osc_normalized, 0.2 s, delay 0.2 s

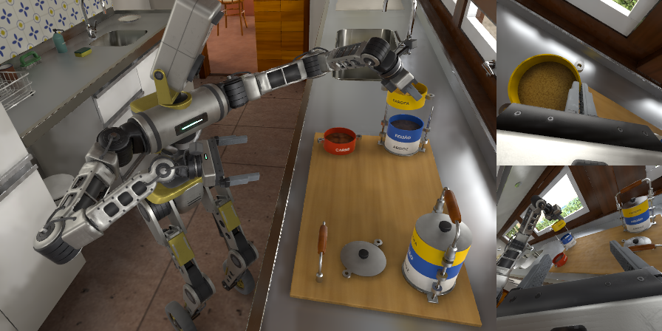R 388 -21 262, 46 88 -11, 83 -47 -30, 110. L 537 528 266, 42 56 -71, 81 -58 1, 4. Base. Camera 958 -491 791, -62 51 -60, 67 73 -7

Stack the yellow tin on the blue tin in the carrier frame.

[0.000, 0.000, 0.000, 0.000, 0.000, 0.000, -1.00, -0.004, 0.150, -0.041, -0.007, -0.007, 0.091, 0.99, 0.000, 0.000, 0.000]
